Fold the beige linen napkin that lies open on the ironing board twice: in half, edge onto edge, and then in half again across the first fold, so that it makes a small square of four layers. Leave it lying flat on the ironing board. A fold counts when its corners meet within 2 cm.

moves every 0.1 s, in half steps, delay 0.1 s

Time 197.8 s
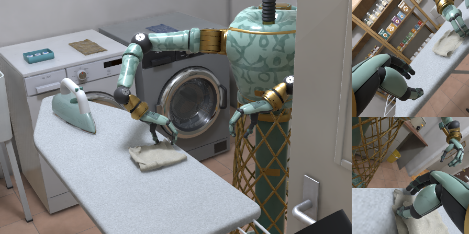C525 R481686600517599496595483473040t512513605i518565606m503566605e465619649 L536664564463591484585540533032t513483605i518438606m503438605e626627563

hold
R504500502
R504502502
R504502502
R504502502
hold
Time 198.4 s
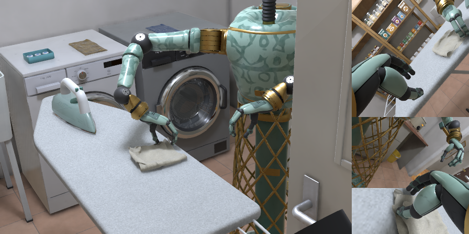C525 R481687600516599496595483473040t512513605i518565606m503566605e465619649 L537664564463591484585541533032t513483605i518438606m503438605e626627563

R507502504t501500500
R509504505t501500499
R513502505
R517502507
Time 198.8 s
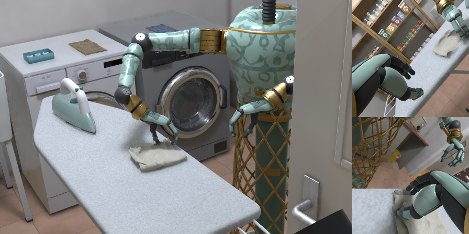C525 R481687600516599495595483473041t512512604i518565606m503566605e465619649 L536664564463591484585540533032t513483605i518438606m503438605e626627563

R519500508t502502500
R518500510
R517500507
R517500507t502502501
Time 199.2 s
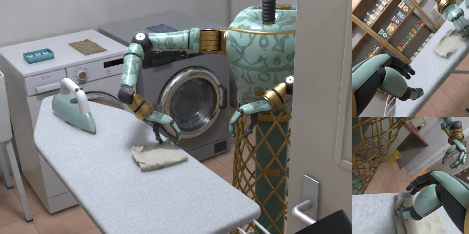C525 R484687601516599496595483473040t512512604i518565606m503566605e465619651 L536664564463591484585540533032t513483605i518438606m503438605e626627563

R514500508
R511502506
R507502504
hold
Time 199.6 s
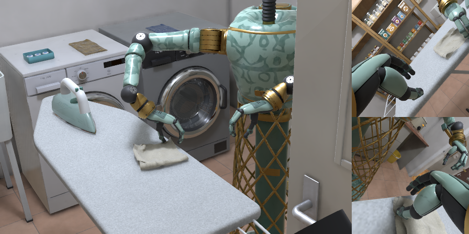C525 R486687602516599495595483473040t512512605i518565606m503566605e465619652 L537664564463591484585540533032t513483605i518438606m503438605e626627563

Rt502503500
hold
R505500503t503503500
R505488503
R504476502
R497468494t499500500
